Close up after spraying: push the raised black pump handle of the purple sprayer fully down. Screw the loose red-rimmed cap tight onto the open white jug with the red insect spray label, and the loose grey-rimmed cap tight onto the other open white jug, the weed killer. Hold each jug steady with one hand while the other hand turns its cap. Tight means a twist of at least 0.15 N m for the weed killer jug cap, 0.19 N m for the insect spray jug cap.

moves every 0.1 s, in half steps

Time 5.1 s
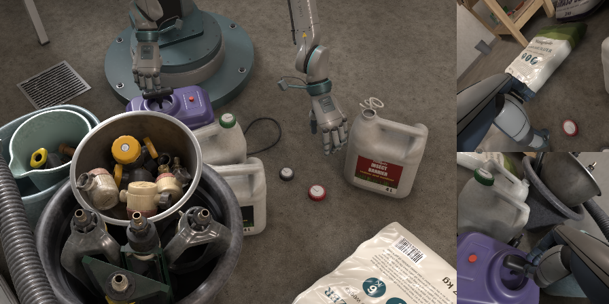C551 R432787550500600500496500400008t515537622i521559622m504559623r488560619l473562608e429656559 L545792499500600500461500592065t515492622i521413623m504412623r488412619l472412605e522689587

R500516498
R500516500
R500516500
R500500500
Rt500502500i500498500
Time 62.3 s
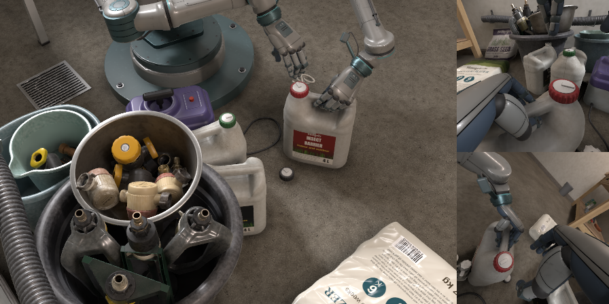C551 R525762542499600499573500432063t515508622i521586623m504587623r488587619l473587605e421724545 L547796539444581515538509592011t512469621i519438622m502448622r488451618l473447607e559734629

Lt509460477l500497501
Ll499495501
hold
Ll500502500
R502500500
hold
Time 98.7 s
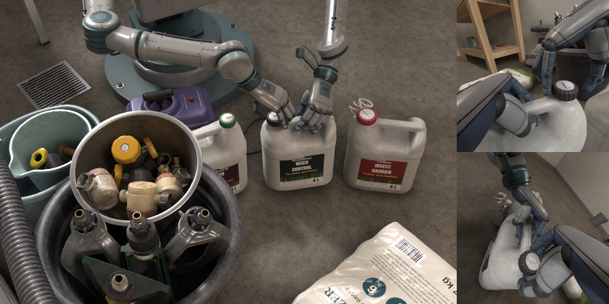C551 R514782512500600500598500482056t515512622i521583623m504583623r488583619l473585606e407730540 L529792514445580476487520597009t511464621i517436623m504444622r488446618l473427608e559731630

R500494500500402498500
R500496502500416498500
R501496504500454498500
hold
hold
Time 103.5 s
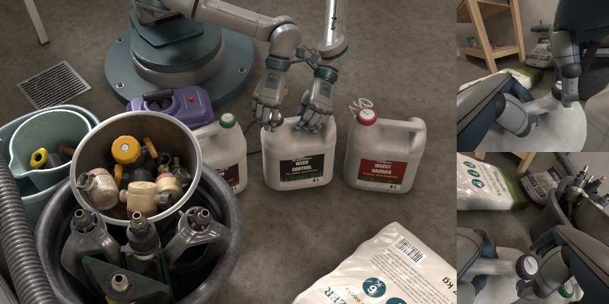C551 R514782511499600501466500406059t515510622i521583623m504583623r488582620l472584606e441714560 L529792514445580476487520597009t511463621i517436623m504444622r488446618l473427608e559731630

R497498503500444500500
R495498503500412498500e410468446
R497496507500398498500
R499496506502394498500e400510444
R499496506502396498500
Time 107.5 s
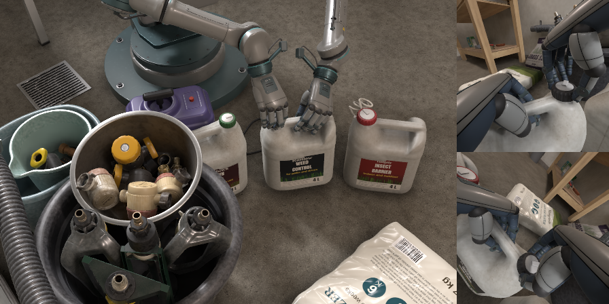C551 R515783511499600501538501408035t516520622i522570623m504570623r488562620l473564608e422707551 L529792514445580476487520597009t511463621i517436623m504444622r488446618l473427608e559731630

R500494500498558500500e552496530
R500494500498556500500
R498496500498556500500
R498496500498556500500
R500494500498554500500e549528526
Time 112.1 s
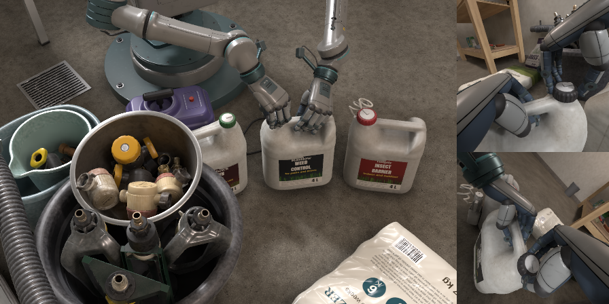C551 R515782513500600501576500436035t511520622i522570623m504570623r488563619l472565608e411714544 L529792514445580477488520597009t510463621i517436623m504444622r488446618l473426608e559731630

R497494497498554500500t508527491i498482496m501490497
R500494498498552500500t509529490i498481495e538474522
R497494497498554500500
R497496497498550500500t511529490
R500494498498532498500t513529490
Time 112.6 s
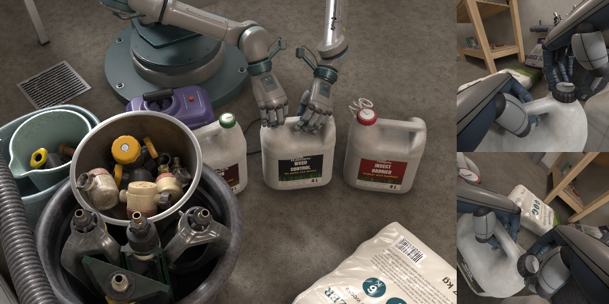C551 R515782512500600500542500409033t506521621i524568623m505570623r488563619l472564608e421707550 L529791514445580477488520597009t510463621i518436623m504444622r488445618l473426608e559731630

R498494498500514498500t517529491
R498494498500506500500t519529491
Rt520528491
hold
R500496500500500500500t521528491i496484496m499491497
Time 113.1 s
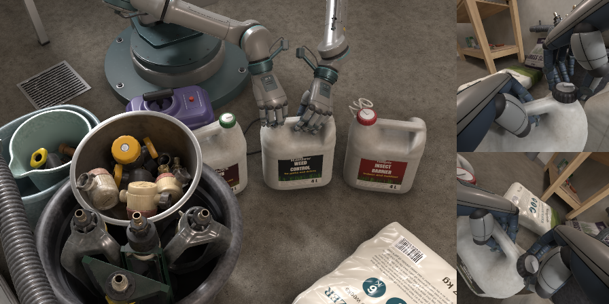C551 R515782512500600500540500408033t507520621i524568623m505569623r488563619l472564608e422706551 L529792514445580477488520597009t510463621i518436623m504444622r488445619l473426608e559731630

hold
hold
R498494500
Rt517524493i497485497m501494498
Rt508510498i498494499m500497499
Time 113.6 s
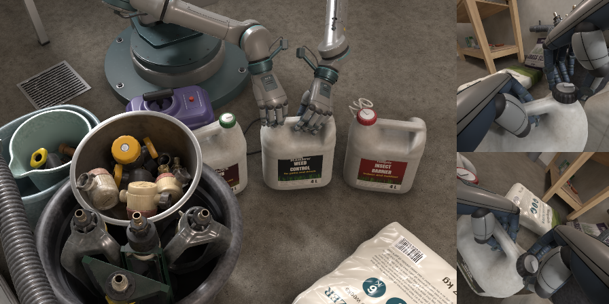C551 R515782513500600500541500409034t508520621i523569623m504569623r488563619l472564608e422706551 L529792514444580477489520597009t510463621i518437623m504444622r488445619l472425608e559731630

Rt500499500i500501500m500501500r500501500l500501500
Rt500497500i500502500m500503500r500503500l500503500
Rt500496500i500504500m500505500r500505500l500505500
R500496502t504489500i500513500m500513500r500517500l500514499
Rt506492500i499514499r500516500l500514499
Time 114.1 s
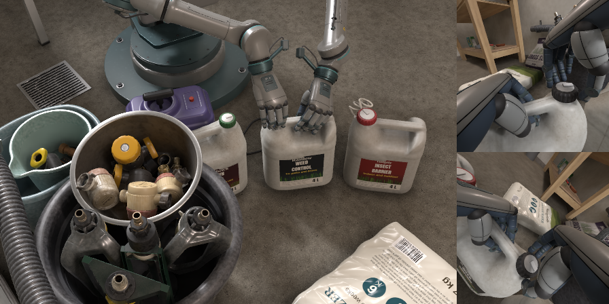C551 R515782512500600500540500408053t509511621i523580624m503579623r488575619l472575607e422706551 L529792514445580476488520597009t510464621i517436623m504444622r488446618l473426608e559731630

Rt506497500i498508499r500513500l500513498
Rt504502501i498501500
R500496502500502498500e494514491
Re485534479
R498498502e482546473
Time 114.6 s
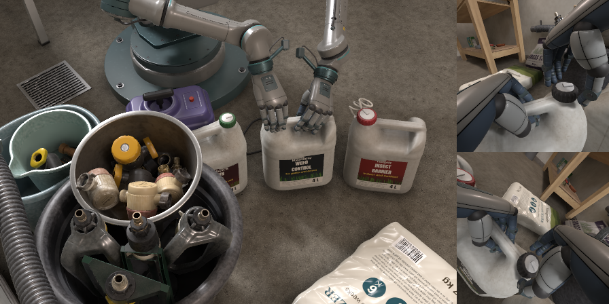C551 R515782512500600500539500408057t514511622i521584623m503583623r488583619l472584606e421710549 L529792514445580476487520597009t510464621i517436623m504444622r488446618l473426608e559731630

Re487548476
R500496502e489550480
R500486500e491532488
R498464498e495500497
R492448500495492497500e477482497
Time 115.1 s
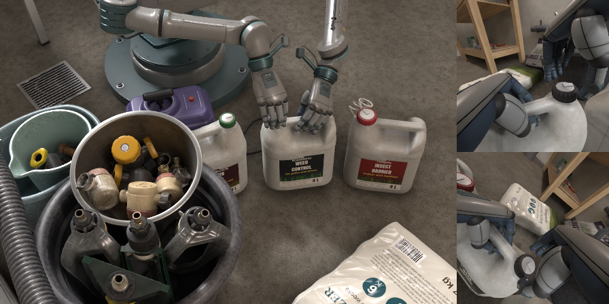C551 R515778512501600500539500408057t514511622i521583623m503583623r488583619l472584606e418718545 L529792514445580476487520597009t510464621i517436623m504444622r488446618l473426608e559731630

R480448500489474486500e435486484
R468458503485458479500e400502475 L503476495
R460466505482448473500 L501472485
R458476505481446471500 L497470470
R458478503481446471500 L492472455
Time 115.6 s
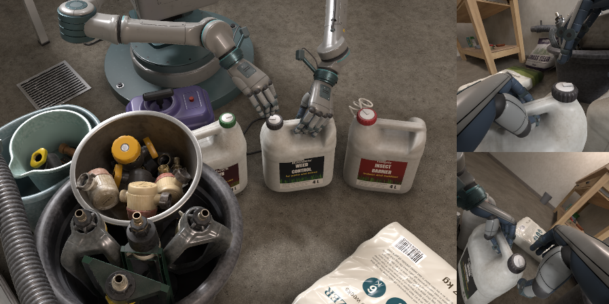C551 R506768512524596489570475433057t514511622i521583623m503583623r488583619l472584606e393719540 L529791510445580477487520597009t510464621i517436623m504444622r488446618l473427608e558731627

R458480503481444471500 L490472445
R458482503481444471500 L491474441
R462482502482448473500 L492476444
R469486501487462480500e456482516 L493478459
R475486497491472486500e470484513 L496478470
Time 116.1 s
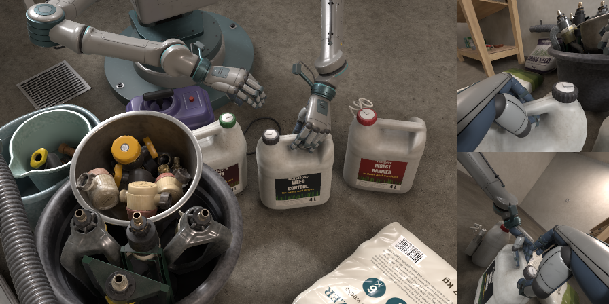C551 R498764513548587490583451474057t514511622i521583623m503583623r488583619l472584606e371723543 L526790496445580477488520597009t510464621i517436623m504444622r488446618l473427608e552733614

R479486496492476490500 L498476474
R479488498492478492500 L498476474
R455488500496482509500 L494476462
R422490499502490536500 L491476449
R404490501506496556500 L486476444
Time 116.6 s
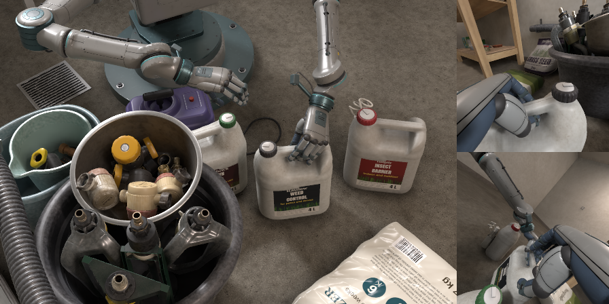C551 R484763512538592495592462487057t514511622i521583623m503583623r488583619l472584606e363728546 L523790486445580477488520597009t510464621i517436623m504444622r488446618l473427608e546735605

R400492499507502562500 L480474445
R412492499509520549500 L466478458
R428494499507542531500e474466522 L453478473
R441496501506558517500 L444478488
R449496501504564509500 L440476497
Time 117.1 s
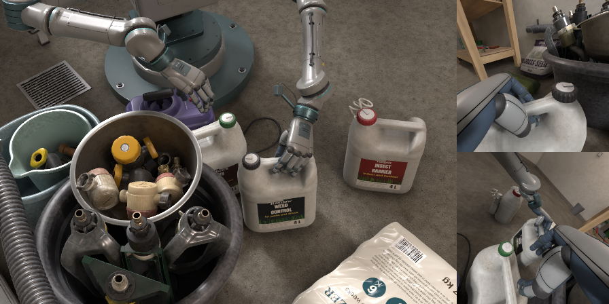C551 R463763512507600499589494455057t514511622i521583623m503583623r488583619l472584606e357717552 L511790478445580476488520597009t510464621i517436623m504444622r488446618l473427608e536736596

R453494502502564508500 L441476501
R455496500502564508500 L443476502
R461496500501558506500e492482512 L443478502
R466496501501550504500e498484509 L443480502
R474496502501540504500e499484506 L445482502
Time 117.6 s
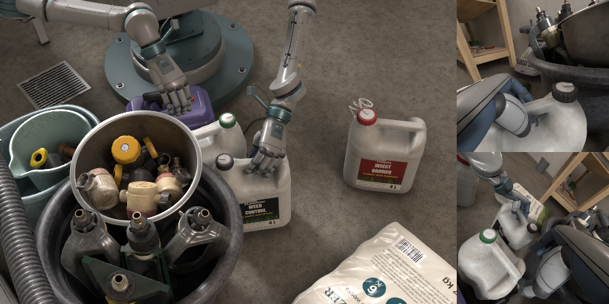C551 R452763512501600500555499416057t514511622i521583623m503583623r488583619l472584606e353711556 L494791478445580476488520597009t510464621i517436623m504444622r488446618l473427608e534731594

R480494502501528504500e502492502 L447486501
R488496501500516502500e502494502 L459498501
Re502498500 L478510501
L494514501
L500508500
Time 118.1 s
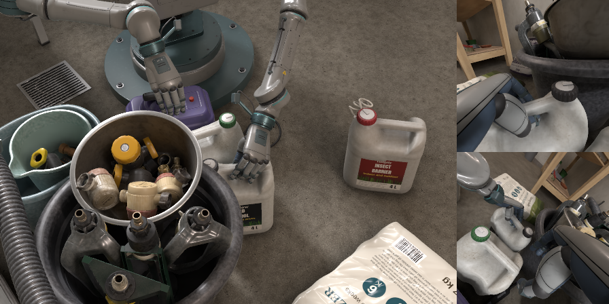C551 R450762512500600500546500411057t514511622i521583623m503583623r488583619l472584606e353710557 L486797478445580476487521597009t511463621i517436623m504444622r488446618l473427608e530732591

L504498501
hold
L503496503
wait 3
L501496504
R500498502
R500500502
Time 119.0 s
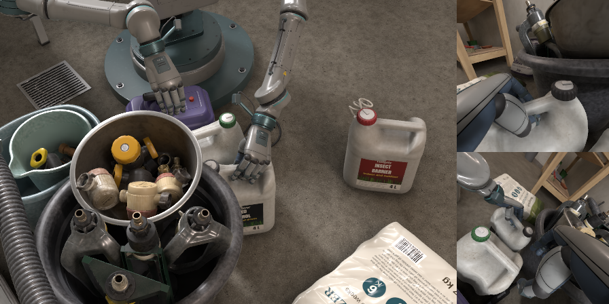C551 R450762512500600500546500411057t514511622i521583623m503583623r488583619l472584606e353710557 L487797478445580475487521597008t511463621i517436623m504444622r488446618l473427608e530733591

hold
hold
hold
L502486502500500498500
hold
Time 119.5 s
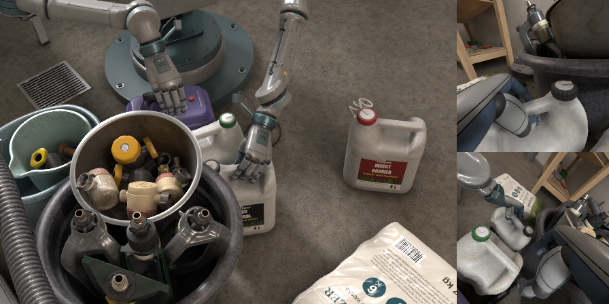C551 R450763512500600500546500411057t514511622i521583623m503583623r488583619l472584606e353710557 L487797478445580475487521597008t511463621i517436623m504444622r488446618l473427608e530733591

hold
hold
L502484502
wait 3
L500498500500500500500t509466481i502521493m500508496
Lt503485494i501509498m500504498r500501500
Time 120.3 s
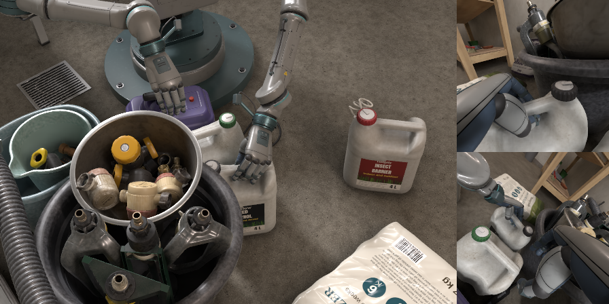C551 R450763512500600500546500411057t514511622i521583623m503583623r488583619l472584606e353710557 L487797477445579474486522597008t511463621i517436622m504444622r488446618l473427608e530733591

L498496502t500501500i500499500m500499500r500499500l500499500
Lt500503500i500497500m500497500r500497500l500497500
Lt501504500i499496500m500496500r500496500l500495499
R500498500 Lt504513500i501486500m500484500r500485500l500488498
Lt506515499i502490500m501484499r500484500l500491498
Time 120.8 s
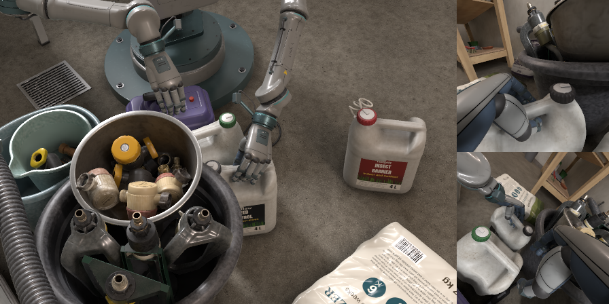C551 R450762512500600500546500411057t514511622i521583623m503583623r488583619l472584606e353710557 L487795477445579474487522597031t512474622i518426623m503431623r488435619l472418606e530733591

Lt505512500i503496500m501487500r500485500l500496499
Lt502503500m500496500l500503501
Lt500499501i502502500m500500501r500497501l500506501
Ll500506501
Li501500500m500501500
Ll500502501
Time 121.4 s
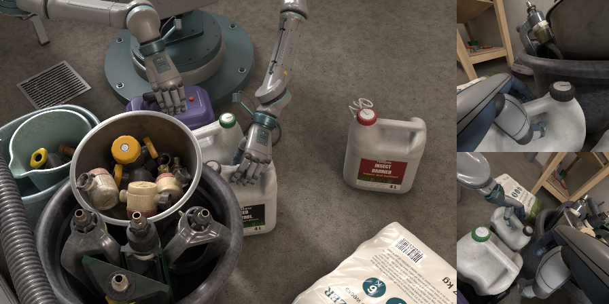C551 R450762512500600500546500411057t514511622i521583623m503583623r488583619l472584606e353710557 L487796478445580475487521597041t515480622i521425623m504424623r488424620l472422607e530733591

Ll500502501
Ll500500501
hold
hold
L508490507
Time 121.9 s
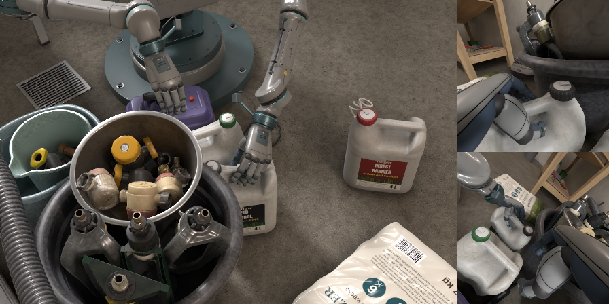C551 R450762512500600500546500411057t514511622i521583623m503583623r488583619l472584606e353710557 L487796478445580475487521597041t515480622i521425623m504425623r488424620l472423607e530733591

L515478513500502500500
L528458516
L537444519
L538434516
L534432515
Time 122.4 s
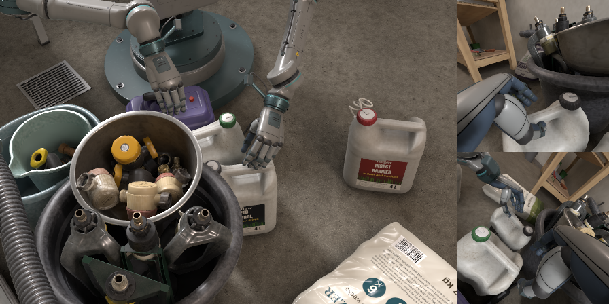C551 R450762512500600500546500411057t514511622i521583623m503583623r488583619l472584606e353710557 L496783482445580475487521597041t515480622i521425623m504425623r488424620l472423607e536724597

L525438513502500500500
L518444508
L511458506
L511468504
hold
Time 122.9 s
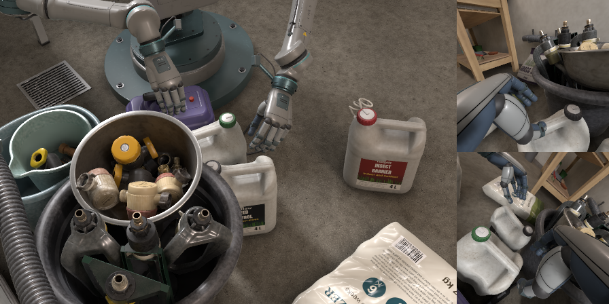C551 R450762512500600500546500411057t514511622i521583623m503583623r488583619l472584606e353710557 L500770484445580476487521597041t515480622i521425623m504425623r488424620l472423607e538715601

L500496500
L500500500
hold
hold
hold
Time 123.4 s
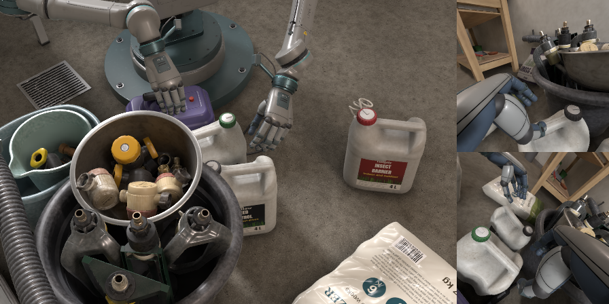C551 R450762512500600500546500411057t514511622i521583623m503583623r488583619l472584606e353710557 L500770484445580476487521597041t515480622i521425623m504425623r488424620l472423607e538715601

hold
hold
hold
hold
hold
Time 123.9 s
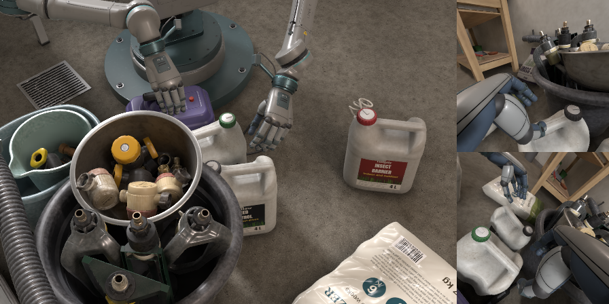C551 R450762512500600500546500411057t514511622i521583623m503583623r488583619l472584606e353710557 L500770484445580476487521597041t515480622i521425623m504425623r488424620l472423607e538715601

done
